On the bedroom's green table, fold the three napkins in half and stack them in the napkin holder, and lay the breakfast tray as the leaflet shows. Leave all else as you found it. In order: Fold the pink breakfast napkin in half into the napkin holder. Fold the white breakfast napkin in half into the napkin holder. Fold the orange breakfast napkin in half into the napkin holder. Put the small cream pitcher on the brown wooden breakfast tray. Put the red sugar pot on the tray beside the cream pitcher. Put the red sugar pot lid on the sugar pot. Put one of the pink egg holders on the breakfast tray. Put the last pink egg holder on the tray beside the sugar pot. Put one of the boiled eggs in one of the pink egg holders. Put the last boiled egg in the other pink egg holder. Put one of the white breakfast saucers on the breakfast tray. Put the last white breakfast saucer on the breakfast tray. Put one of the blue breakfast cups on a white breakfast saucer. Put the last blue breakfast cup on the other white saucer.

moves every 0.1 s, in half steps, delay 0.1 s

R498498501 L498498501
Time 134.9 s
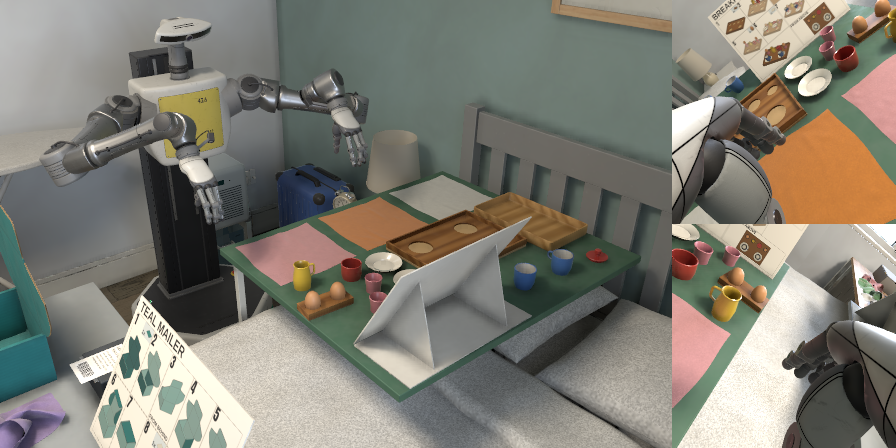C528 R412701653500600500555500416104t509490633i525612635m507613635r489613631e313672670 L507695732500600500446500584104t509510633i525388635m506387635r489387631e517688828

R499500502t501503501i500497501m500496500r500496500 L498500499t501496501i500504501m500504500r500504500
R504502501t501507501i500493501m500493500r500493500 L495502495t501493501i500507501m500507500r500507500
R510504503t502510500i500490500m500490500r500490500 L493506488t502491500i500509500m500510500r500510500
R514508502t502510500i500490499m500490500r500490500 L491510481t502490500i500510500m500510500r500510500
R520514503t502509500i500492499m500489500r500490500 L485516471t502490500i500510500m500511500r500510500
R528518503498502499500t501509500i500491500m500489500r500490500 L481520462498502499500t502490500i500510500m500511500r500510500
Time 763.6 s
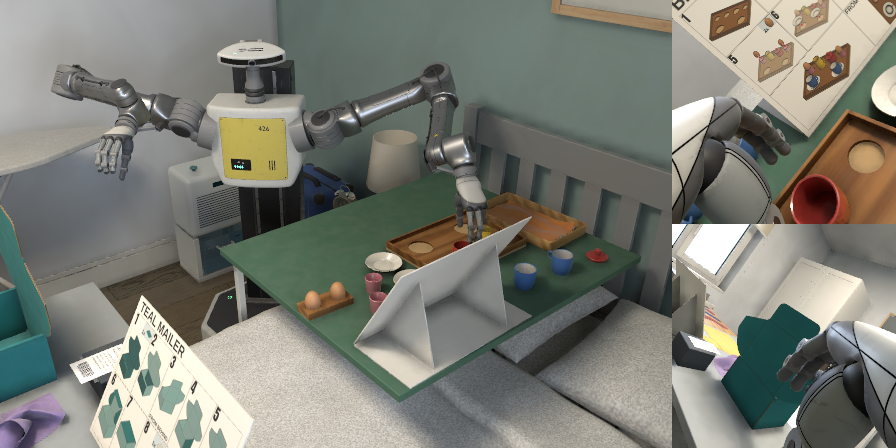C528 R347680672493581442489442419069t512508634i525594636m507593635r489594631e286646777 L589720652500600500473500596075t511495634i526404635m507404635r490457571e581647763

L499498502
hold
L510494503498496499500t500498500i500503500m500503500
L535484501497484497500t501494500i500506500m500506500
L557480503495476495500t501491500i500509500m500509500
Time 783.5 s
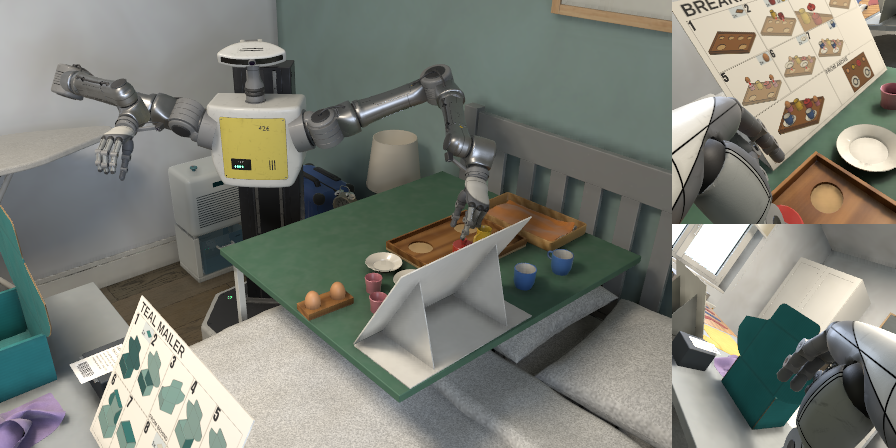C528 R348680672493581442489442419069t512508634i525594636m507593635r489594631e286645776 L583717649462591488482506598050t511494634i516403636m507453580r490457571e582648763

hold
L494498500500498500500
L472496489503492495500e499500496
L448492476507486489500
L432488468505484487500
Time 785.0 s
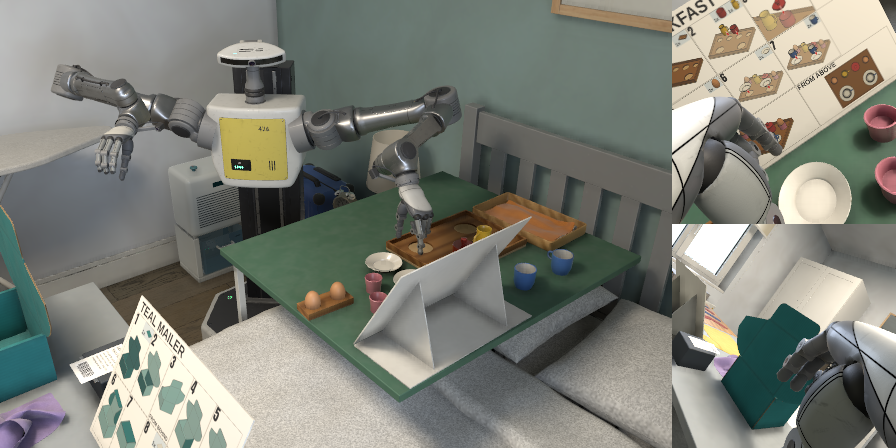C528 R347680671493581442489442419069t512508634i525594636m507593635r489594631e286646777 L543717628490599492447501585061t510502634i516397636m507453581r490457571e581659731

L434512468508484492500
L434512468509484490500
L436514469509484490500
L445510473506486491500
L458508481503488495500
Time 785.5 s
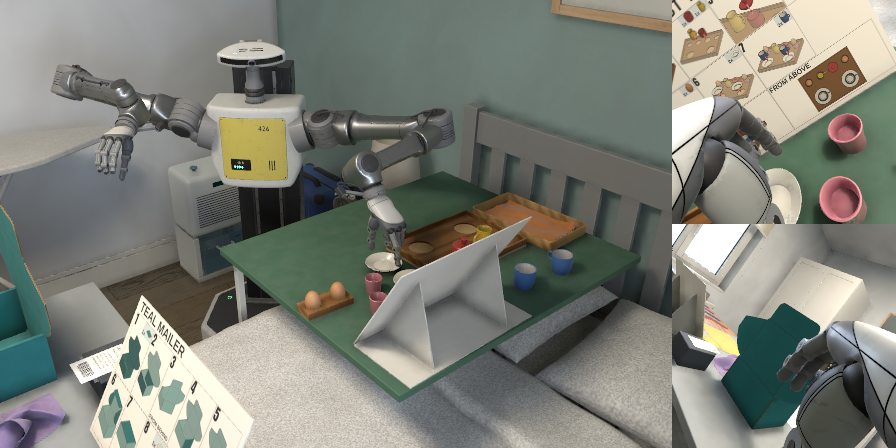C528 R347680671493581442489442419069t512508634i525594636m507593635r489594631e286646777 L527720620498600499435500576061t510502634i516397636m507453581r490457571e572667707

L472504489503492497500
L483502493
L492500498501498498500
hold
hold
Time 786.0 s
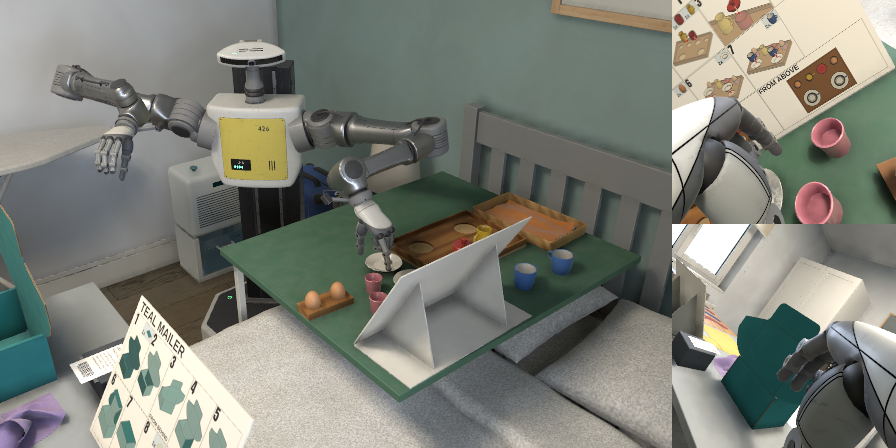C528 R347680672493581442489442419069t512508634i525594636m507593635r489594631e286646777 L522721617500600500432500573061t510502634i516397636m507453581r490457571e568668701

hold
hold
hold
L504500501
hold
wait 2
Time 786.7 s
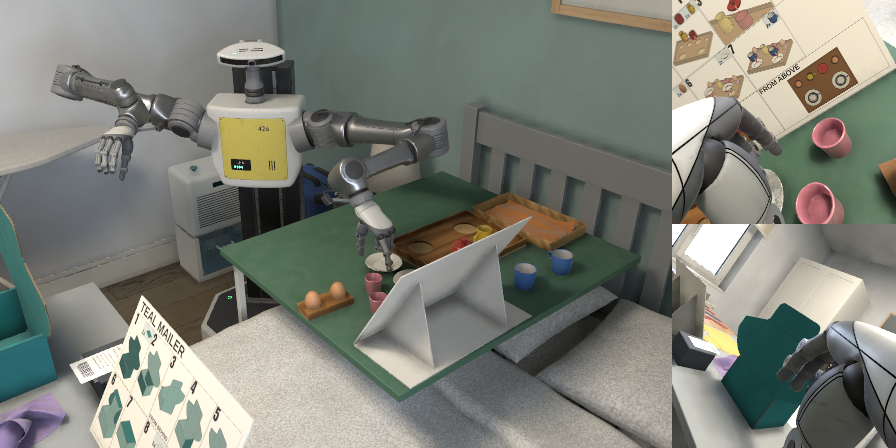C528 R347680672493581442489442419069t512508634i525594636m507593635r489594631e286646777 L523721617500600500432500573061t510502634i516397636m507453581r490457571e568669701

Li501499500
Lt500502500i503497500m499499512
Lt499505500i506494500m498485537
Lt499507499i507493499m499461549
Lt499506499i506494499m501439538
Lm502451516
Li502499500m501472503
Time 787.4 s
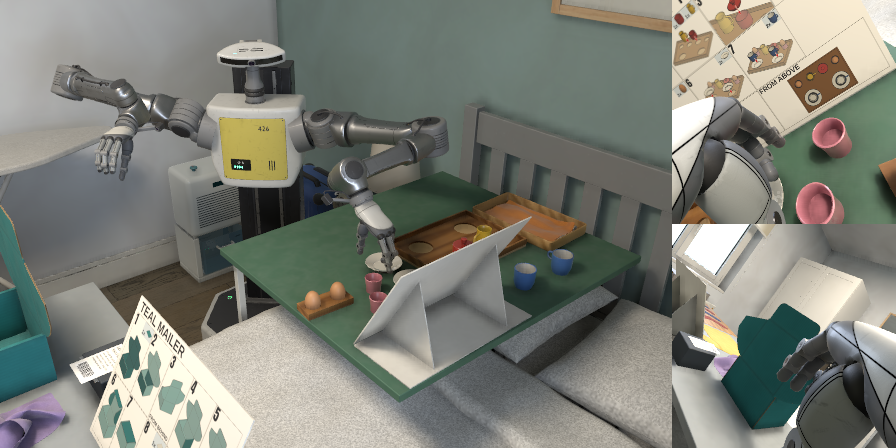C528 R347680672493581442489442419069t512508634i525594636m507593635r489594631e286646777 L523721617500600500432500573098t509510633i525388635m506404635r490457571e568669701

hold
Lm500497500
Lt501494501i500506501m500505500
L499500502t501491501i500509501m500509500
L499504502t502489501i500511500m500511500
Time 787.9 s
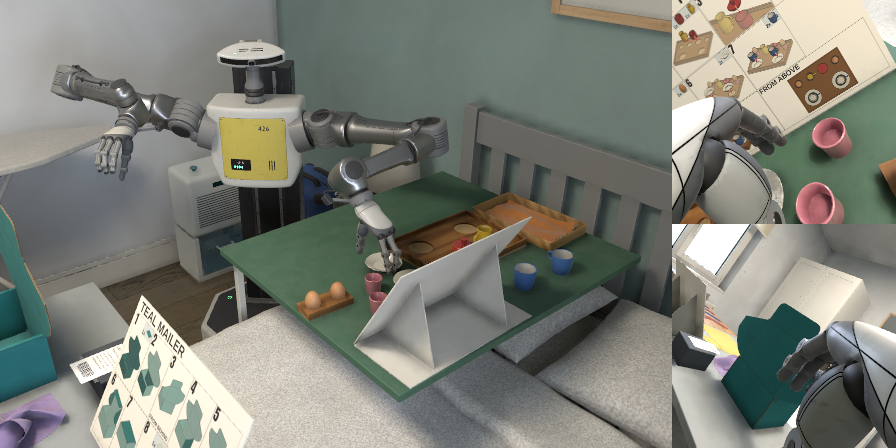C528 R347680672493581442489442419069t512508634i525594636m507593635r489594631e286646777 L523721617500600500432500573095t510505634i526394636m507393636r490457571e568669701

L499508502t502490500i500510500m500511500
L499512502t502490500i500510500m500511500
L499516502t501492500i500504500m500505500
L501520502t501497500i500503500m500504500
L501520502i500499500m500501500
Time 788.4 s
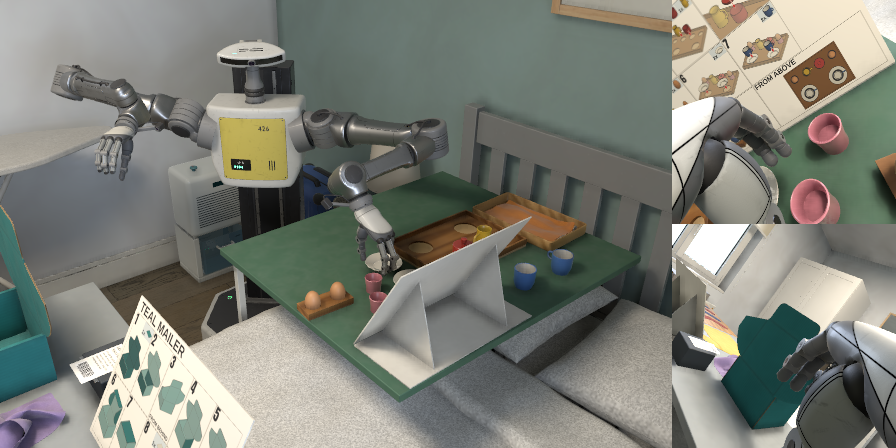C528 R347680672493581442489442419069t512508634i525594636m507593635r489594631e286646777 L523726617500600500432500573069t512491634i526406636m507406636r490457571e568670701

L499518502500502500500t500496500i500502500m500504500r500500499e499502498
L499518502t500499500m500502500r500500501
L499518502t500498500i500501500r499500500
L499518502t500501500i500501500r500500501
L499518502
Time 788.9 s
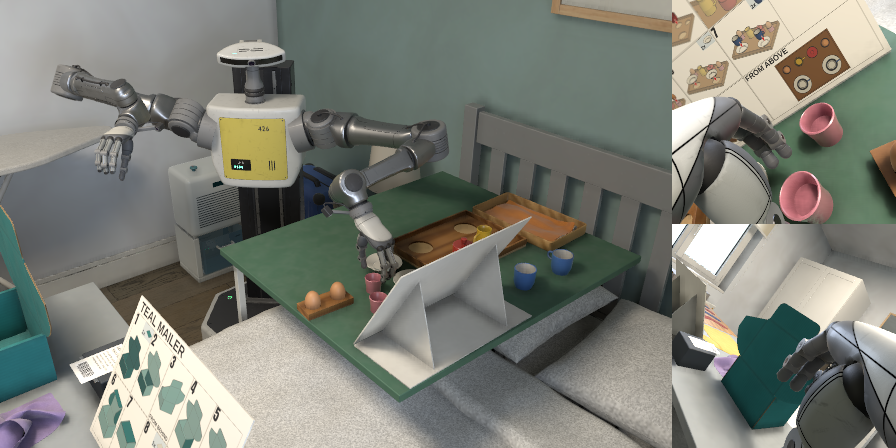C528 R347680672493581442489442419069t512508634i525594636m507593635r489594631e286646777 L523731617500600500432500574065t512489634i526407636m507409636r489457571e568672700

L499520502
L499518502
L499514502
L501508502
L501506502
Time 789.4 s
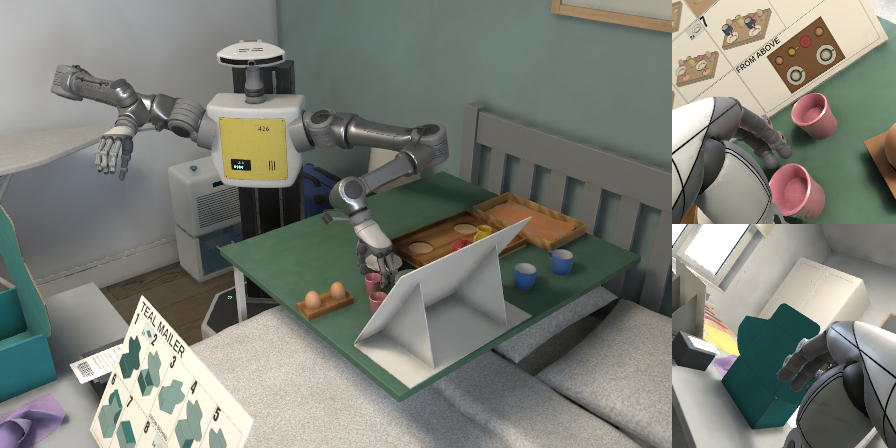C528 R347680671493581442489442419069t512508634i525594636m507593635r489594631e286646777 L523736617500600500432500574066t512490634i526408636m507409636r490457572e568674700

hold
hold
Lt500499500m500502500
Lt501496500i500504500m500505500
Lm500505500
Lt501496500i500504500m500505500
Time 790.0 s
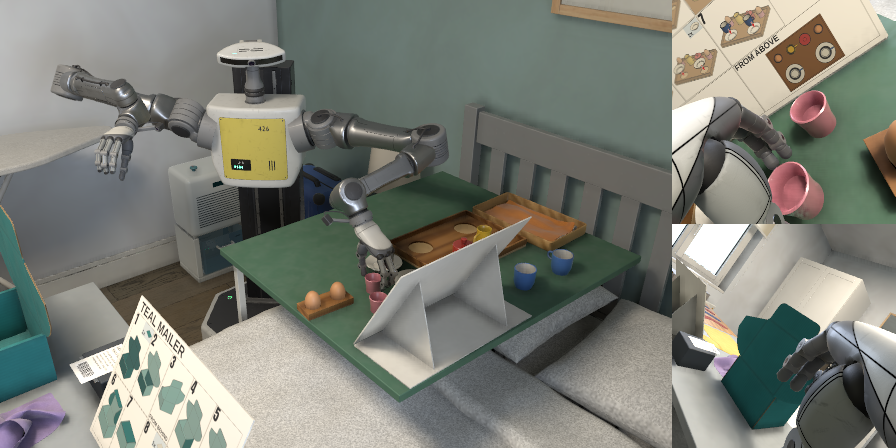C528 R347680672493581442489442419069t512508634i525594636m507593635r489594631e286646777 L523736618500600500432500574061t512488634i526410636m507412636r490457572e568674700

Lt501496500i500505500m500506500
Lt501496500i500505500m500506500
Lt501496500i500505500m500506500
Lt501496500i500506500m500506500
Lt501496500i500506500m500506500
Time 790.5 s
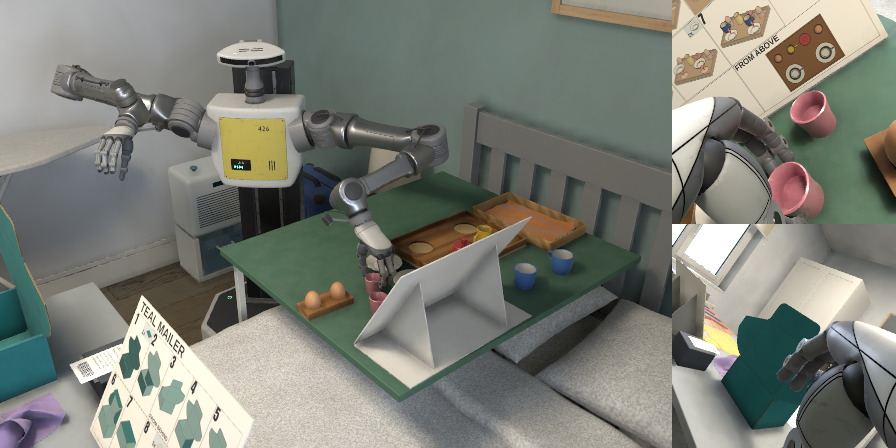C528 R347680672493581442489442419069t512508634i525594636m507593635r489594631e286646777 L523736618500600500432500574047t513482634i526417636m506421636r490457572e568674700

Lt501496500i500506500m500506500
Lt501496500i500506500m500503500
Lt500501500i500506500m500500499
Lt500497500i500502500m500503499
Lt501492499i499503499m500505499r500500498
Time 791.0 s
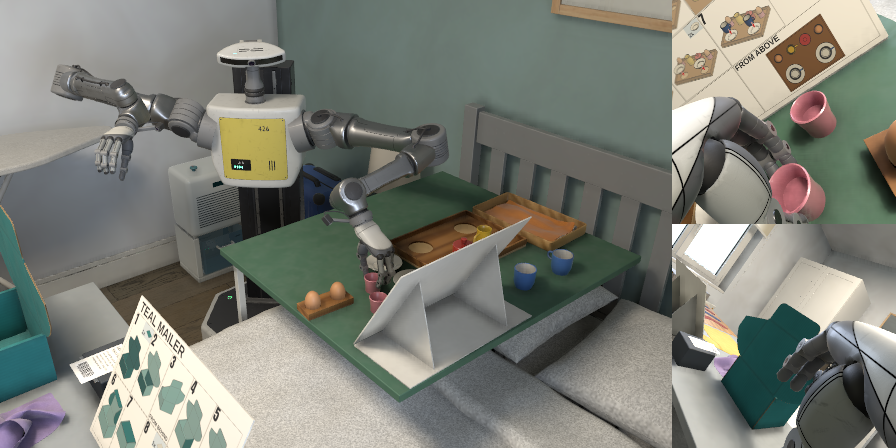C528 R347680672493581442489442419069t512508634i525594636m507593635r489594631e286646777 L523736617500600500432500574040t513481634i526425636m506425636r490457572e568674700

Lt501490499m500505499r500500497
Lt501491499r500500497
Lt501490499i500505499m500505499r500500497
Lt501490498r500500497
Lt501490498r500500497
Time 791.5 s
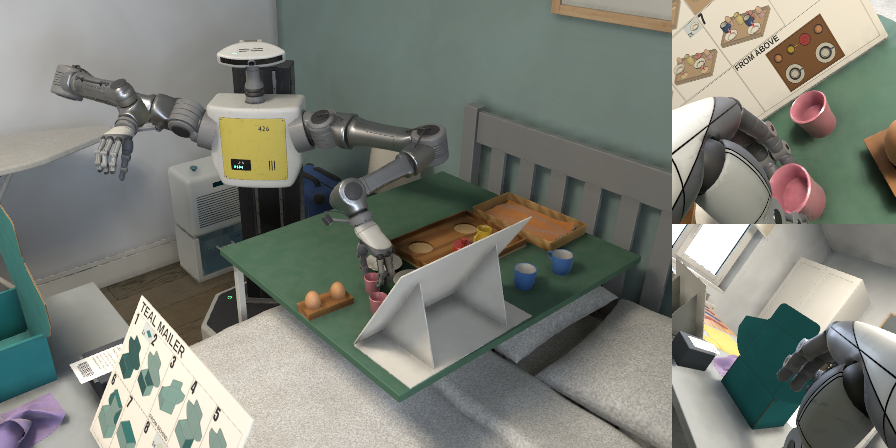C528 R347680672493581442489442419069t512508634i525594636m507593635r489594631e286646777 L523736618500600500432500574037t514479634i526425636m506426636r490457567e568674700

Lt501490498m500506498r500500497
Lt501490499r500499497
Lt501490499r500499497
L499492502t501490499
L499484502t501489498r500499498
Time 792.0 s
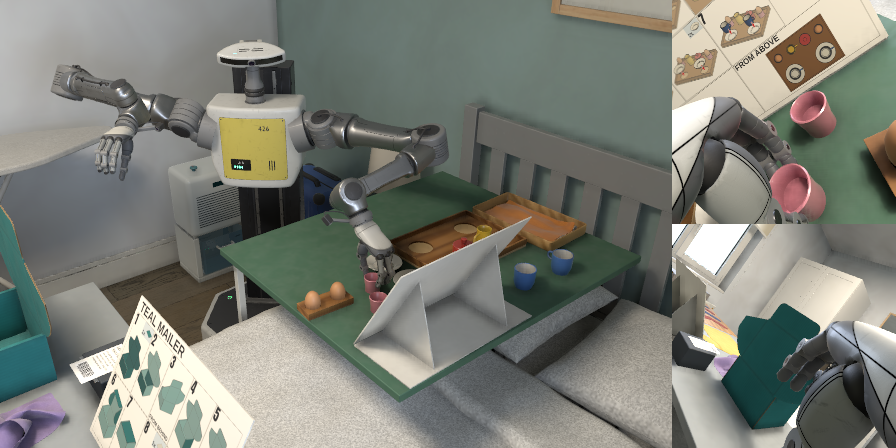C528 R347680671493581442489442419069t512508634i525594636m507593635r489594631e286646777 L523736618500600500432500574037t514479634i526425636m507427636r490456562e568674700

L500470500t501489498
L503460503t501489498i499505499r499499499
L518452511t501489498r499499499
L532450521500498500500t501489498m500506498r500499499
L546458531t501489498
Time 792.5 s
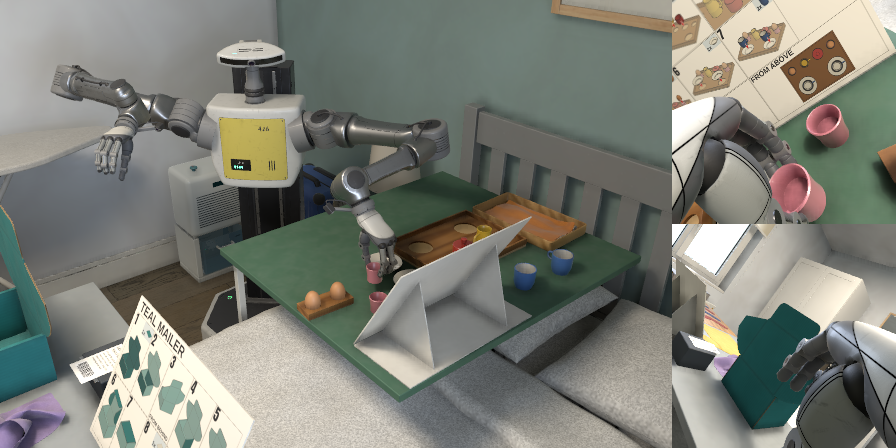C528 R347680671493581442489442419069t512508634i525594636m507593635r489594631e286646777 L526726619500600500432500573037t514479634i526425636m507427636r489454560e571669704

L555466535t501489498
L559472536t501488498i499506499m500507498
L559472536500498500500
L557472534
L557472536500498500500
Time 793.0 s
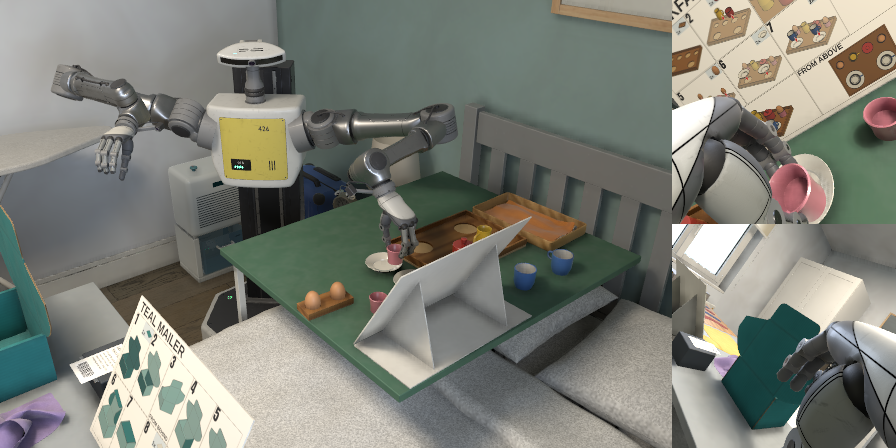C528 R347680672493581442489442419069t512508634i525594636m507593635r489594631e286646777 L541718628500600500431500573037t514479634i526425636m507427636r489454560e578662719

L559472536
L559474536502498501500
L559474536
L559474536500498500500
L560478539
